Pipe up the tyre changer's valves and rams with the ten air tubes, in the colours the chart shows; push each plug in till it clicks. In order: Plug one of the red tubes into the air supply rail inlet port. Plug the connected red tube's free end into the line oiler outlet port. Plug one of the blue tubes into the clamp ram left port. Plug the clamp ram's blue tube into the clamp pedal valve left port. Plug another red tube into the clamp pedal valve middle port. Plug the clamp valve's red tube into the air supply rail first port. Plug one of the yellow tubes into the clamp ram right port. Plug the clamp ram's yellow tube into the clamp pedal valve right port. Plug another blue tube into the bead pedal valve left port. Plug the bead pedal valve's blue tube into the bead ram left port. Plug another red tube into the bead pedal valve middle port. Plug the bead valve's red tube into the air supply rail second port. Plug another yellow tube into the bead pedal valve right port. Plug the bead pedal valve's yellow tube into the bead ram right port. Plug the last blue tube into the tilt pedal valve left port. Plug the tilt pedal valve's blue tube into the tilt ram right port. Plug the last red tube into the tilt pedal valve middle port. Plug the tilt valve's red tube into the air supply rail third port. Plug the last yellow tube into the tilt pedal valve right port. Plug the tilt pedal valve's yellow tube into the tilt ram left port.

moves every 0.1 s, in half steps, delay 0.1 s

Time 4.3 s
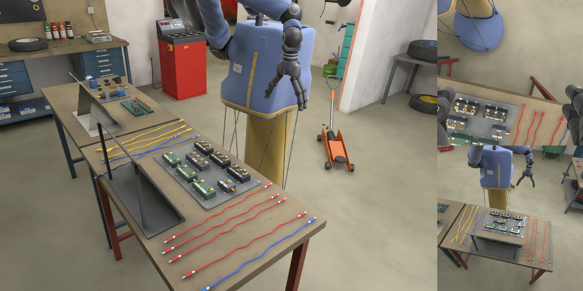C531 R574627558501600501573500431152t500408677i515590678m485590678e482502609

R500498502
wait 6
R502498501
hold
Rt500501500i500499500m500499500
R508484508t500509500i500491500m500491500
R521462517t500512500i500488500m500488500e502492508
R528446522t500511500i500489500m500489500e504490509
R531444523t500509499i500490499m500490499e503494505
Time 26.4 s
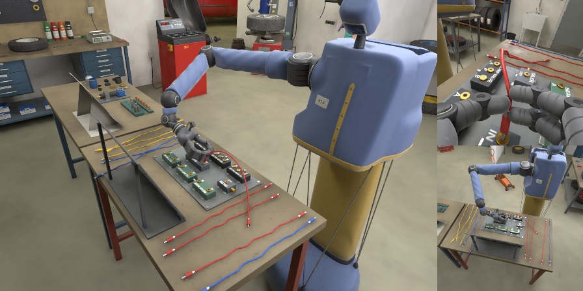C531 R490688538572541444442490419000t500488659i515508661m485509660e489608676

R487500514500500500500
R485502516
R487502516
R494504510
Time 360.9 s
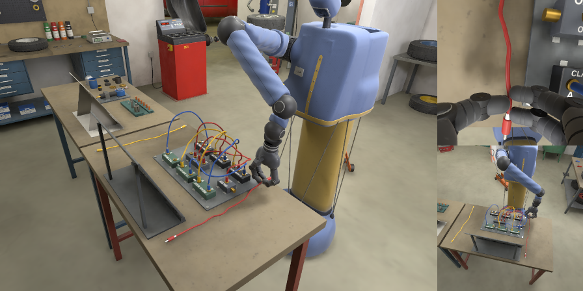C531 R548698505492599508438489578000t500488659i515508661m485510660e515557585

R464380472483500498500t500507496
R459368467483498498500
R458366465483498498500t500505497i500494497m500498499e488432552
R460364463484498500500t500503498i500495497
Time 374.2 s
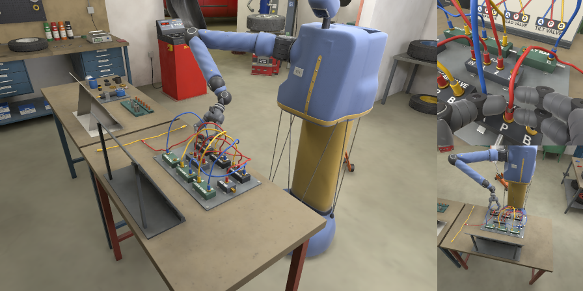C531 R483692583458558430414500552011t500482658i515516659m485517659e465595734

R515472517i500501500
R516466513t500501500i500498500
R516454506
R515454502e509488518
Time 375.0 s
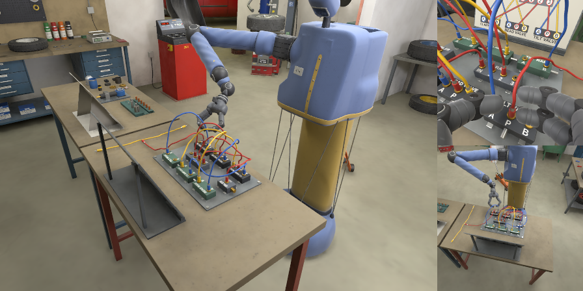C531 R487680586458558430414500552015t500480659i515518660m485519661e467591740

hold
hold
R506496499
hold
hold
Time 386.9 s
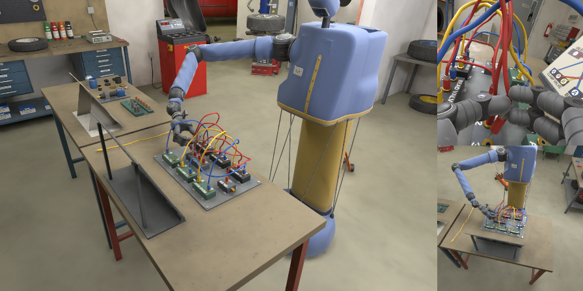C531 R469684557539528412414477455000t500490658i515507660m485506659e467619735

R504498499
R502500501
R500506506
R498510509
R501510504
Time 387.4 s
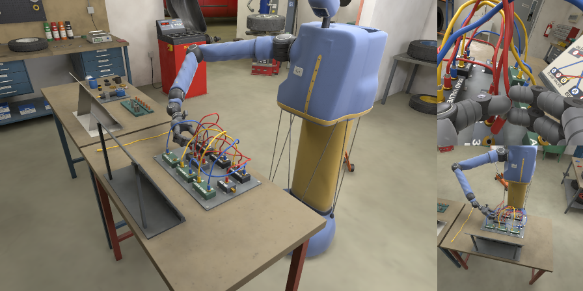C531 R469685558539528412414477455000t500490658i515507660m485506659e467620735

R503508497
hold
R504498499
hold
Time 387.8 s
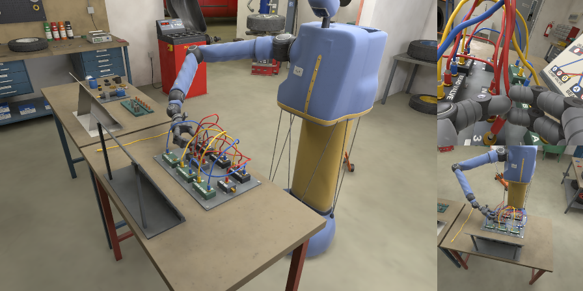C531 R469687558539528412414477455000t500490658i515507660m485506659e467621735

hold
hold
R503500497
R505504495
R505506495
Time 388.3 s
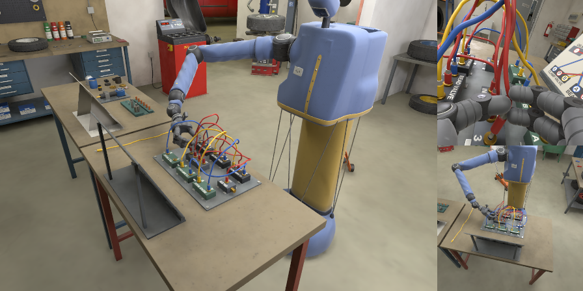C531 R469687558539528412414477455000t500490658i515507660m485506659e467621735

R503504497
R503504497
R503504497
R504504501
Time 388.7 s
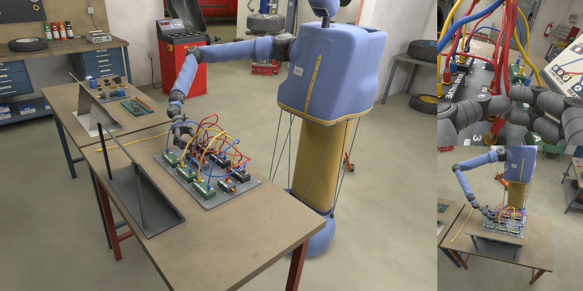C531 R469688557539528412414477455000t500490658i515507660m485506658e467622734

R504504507
R504502516
R505500519
R505502521e503492514
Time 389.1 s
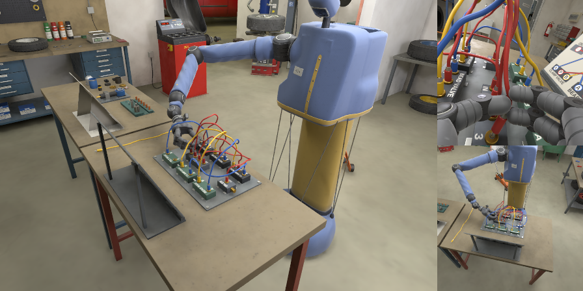C531 R469688558539528412414477455000t500490658i515508660m485507659e467622735

R507502519e503492514
R505502511e505504511
R505506505e503508503
Rt500519486m500486491
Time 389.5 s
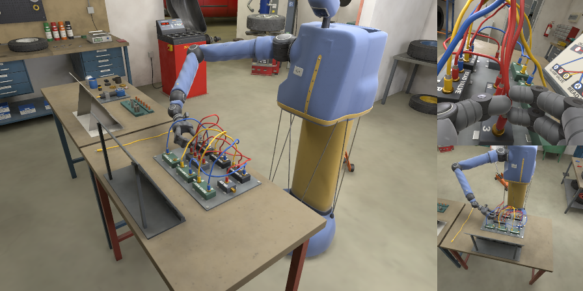C531 R470689562539528412414477455000t500490658i515507660m485507659e468621738

hold
hold
R507510504
R508516506
R508520506
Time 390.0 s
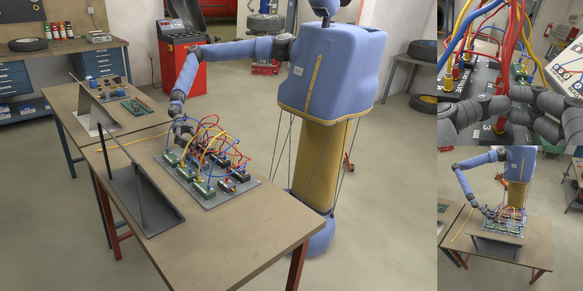C531 R470689562539527412414476455000t500490658i515508660m485507659e468621738

R507520504
R507524504i500482489
R507524504
hold
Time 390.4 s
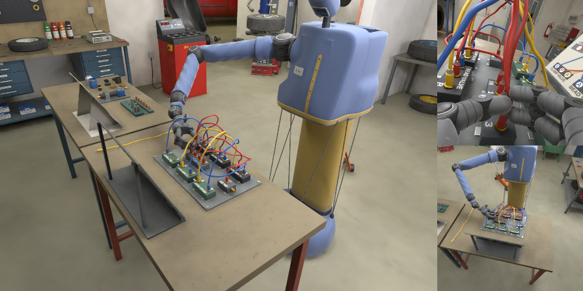C531 R470691562539527412414476455000t500490658i515508660m485508660e468622737

hold
R507514504t500518487i500482490
R507508504t500512491i500488493m500490494
R507504504t500500497i500500498m500501498
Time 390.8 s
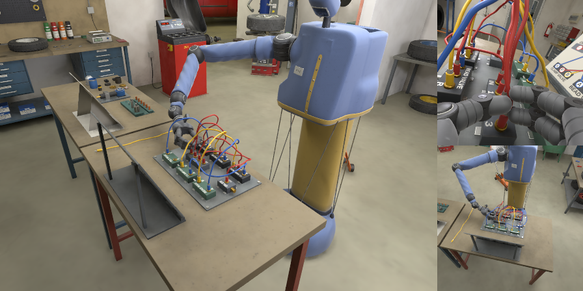C531 R470691562539528412414476455000t500491658i515508660m485508660e468622737

R508502506t500491501i500509500m500509500
R503496512t500489501i500511500m500510500
R498490517t500489502i500511501m500509501
R495482520t500495500i500507500m500504500
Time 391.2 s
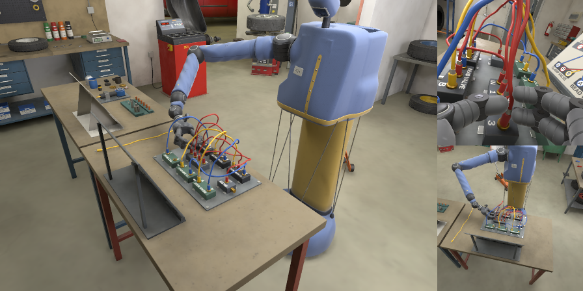C531 R470691563539528412414477455008t500484658i515515660m485515659e469622739

R495476520t500499500i500502500m500501500
R501464520t500501500i500499500e505480521
R506456517i500498500
R507468511t500501500i500498500
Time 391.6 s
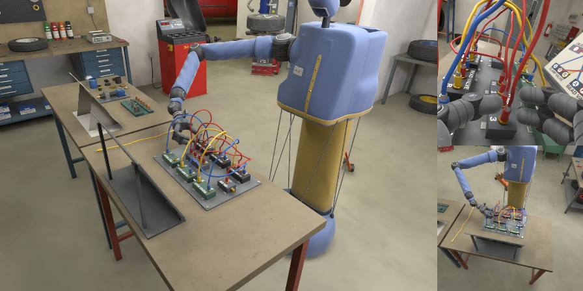C531 R469686568539528412414477455017t500479659i515520660m485519660e470619743

R505488503
hold
hold
hold
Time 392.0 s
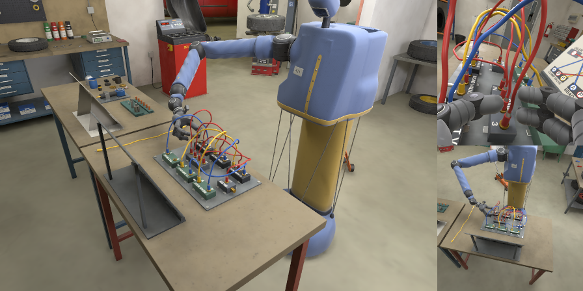C531 R469682569539528412414477455016t500480659i515518660m485519660e470617745

hold
R486486536501498506500
R470474571502498510500
R467462591503494520500e530456569
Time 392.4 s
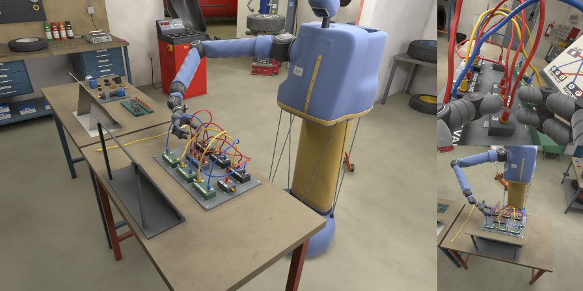C531 R467681574539529412415475454016t500480659i515518660m485519660e471616747

R477460588506490532500
R489454571510484547500
R502454551513476559500
R513452534516468564500
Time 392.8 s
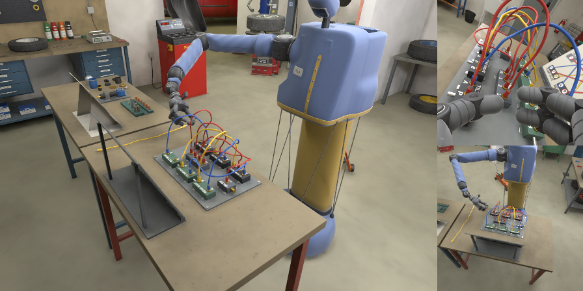C531 R462673591536543417429455446016t500480659i515518660m485519660e477606761

R521452526518464565500
R525452518519458569500
R530452511521452569500
R534452506525446566500
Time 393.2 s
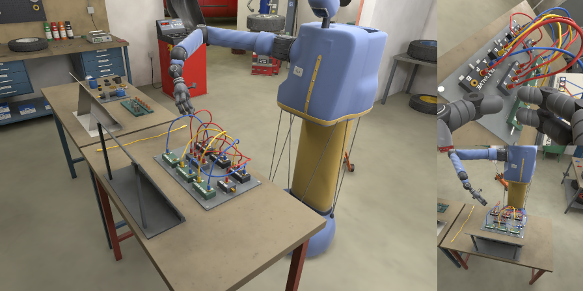C531 R466664597529568433474438426016t500480659i515518660m485519660e477594760

R536452503526440562500
R537452501529438557500e471408408
R537452499532434552500e472400398
R537454501532432548500e481396389
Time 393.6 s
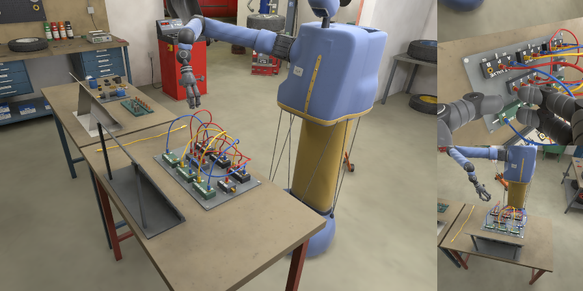C531 R472655599519588457534453418016t500480659i515518660m485519660e471577746

R537456501535430543500
R535458501535434534500
R533462500533438527500
R527470500530450519500e514408406
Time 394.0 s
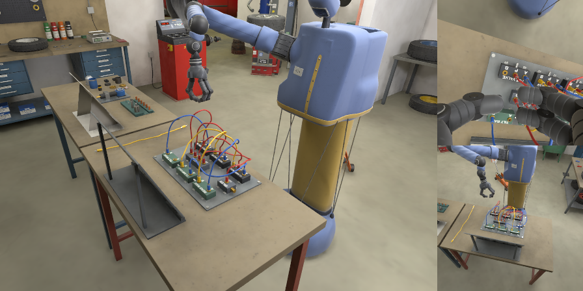C531 R478647600507599485579485440016t500480659i515518660m485519660e469557723

R520476499524460515500e528398421
R515482500516476508500e525426451
R508492500507490502500e509474479
R502498501
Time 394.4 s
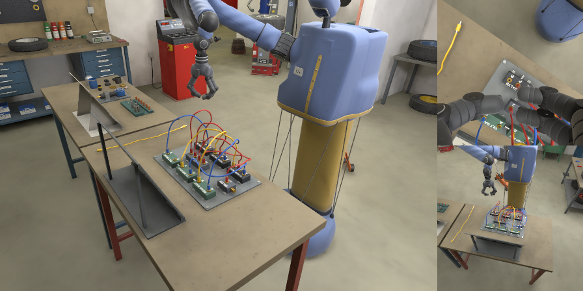C531 R482643600500600500592500460016t500480659i515518660m485519660e473538708

hold
R504498499
hold
hold
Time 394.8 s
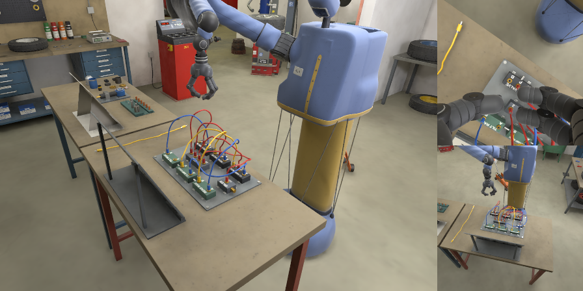C531 R481643601500600500592500461016t500480659i515518660m485519660e473537707

R506498499
R506498499
hold
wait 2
B500498500
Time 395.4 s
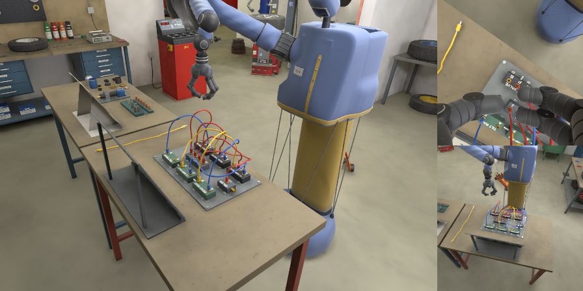C531 R482643600500600500592500461016t500480659i515518660m485519660e473537707

B500493500
B500487500
B500480500
B500474500
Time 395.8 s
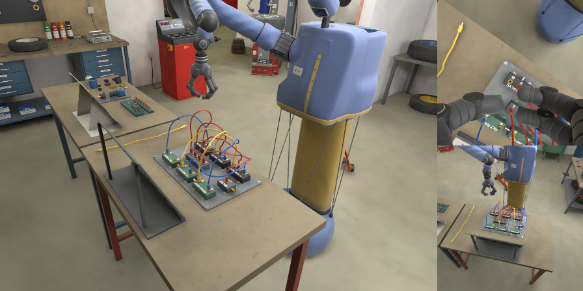C531 R480643602500600500592500461016t500480659i515518660m485519660e471538709

B499468500
B499464500
B500459499
R504496499500500502500 B500455499
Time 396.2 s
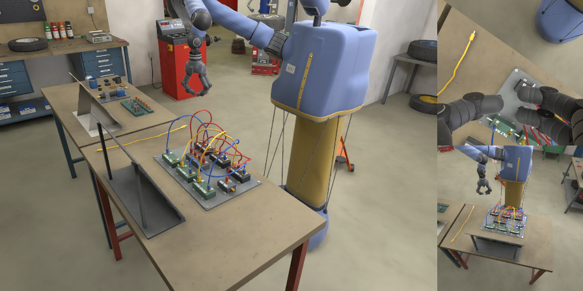C531 R472643613500600500592500461016t500480659i515518660m485519660e464538720

B499452500
B499451500
B499449499
B499448499
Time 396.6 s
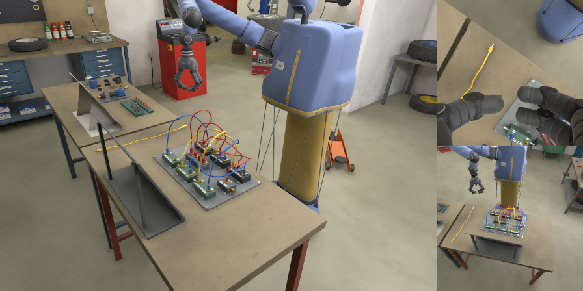C531 R460643630500600500592500461016t500480659i515518660m485519660e452537736

B500448499
B500449499
R503498497 B499452499
B499455500
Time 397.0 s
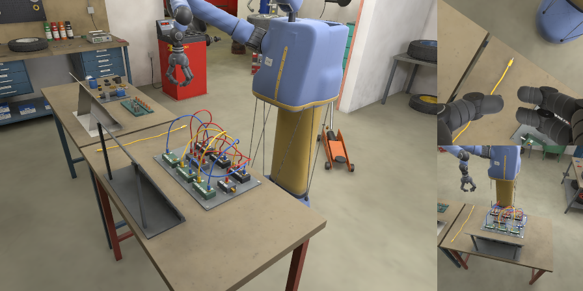C531 R447643649500600500592500460016t500480659i515518660m485519660e439537755

B499458500
B500462500
B500467499
B500472499
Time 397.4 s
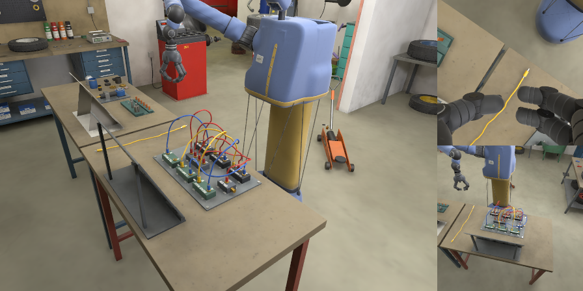C531 R437643663500600500592500460016t500480659i515518660m485519660e429537769

B499478500
B499485500
B500492500
hold
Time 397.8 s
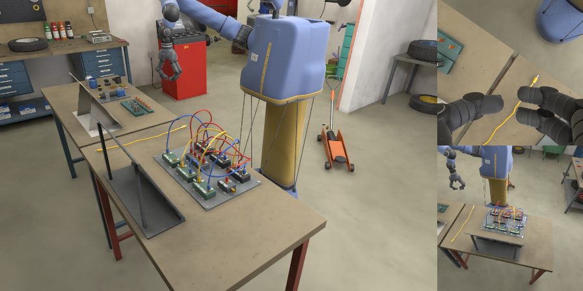C531 R431643672500600500592500460016t500480659i515518660m485519660e423537777

hold
hold
hold
R505498497500482500500e512476497
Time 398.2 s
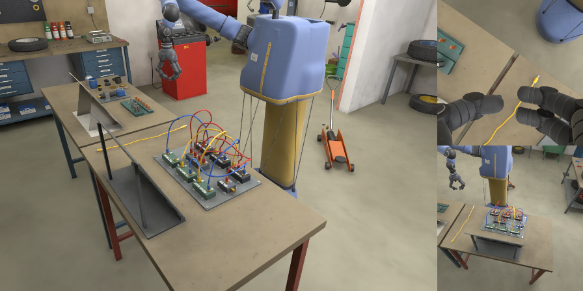C531 R431643672500600500592500460016t500480659i515518660m485519660e422537778

R511500487500464500500e527444483
R517498479500450502500e529442476
R519498477500440502500e517466477
R519502477500430500500e507486478
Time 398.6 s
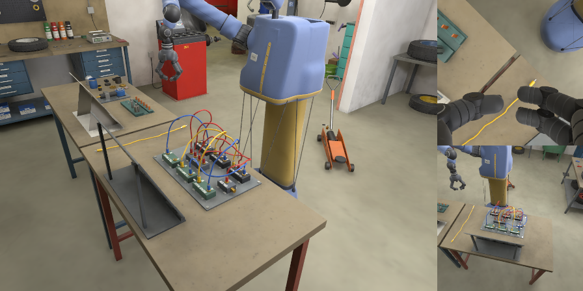C531 R431643670500600500597500477016t500480659i515518660m485519660e427528774

R518504475500422500500e502492475
R520506474500418500500e501496473
R522508472500416500500e493508473
R522510472500416500500
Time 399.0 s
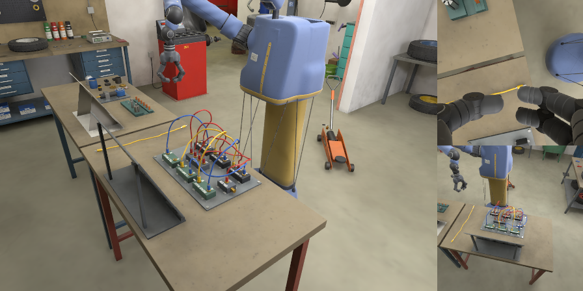C531 R435644664500600500593500538016t500480659i515518660m485519660e429524768

R522510472500416500500
R522512472500418500500
R522516472500418502500e504492468
R520522474500416502500e504494466
